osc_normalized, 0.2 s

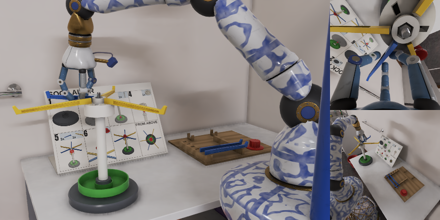R 576 294 1046, 22 -2 -98, -22 97 -7, 23, tips 0 -20 146, 17 10 146, -17 10 147. Base. Camera -266 741 1217, 72 -66 -22, -68 -73 -1

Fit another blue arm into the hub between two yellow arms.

[0.011, -0.024, 0.105, 0.007, -0.018, -0.056, 0.67, 0.000, 0.000, 0.000, 0.000, 0.000, 0.000, 0.000, 0.000, 0.000, 0.000, 0.000, 0.000]
